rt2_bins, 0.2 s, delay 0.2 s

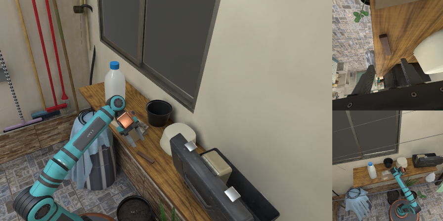R 258 -272 1287, -34 -62 -71, 88 -48 0, 56. Camera -569 -416 2133, 80 2 -60, 11 -99 11

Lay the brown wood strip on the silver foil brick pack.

0 122 117 110 128 128 127 126
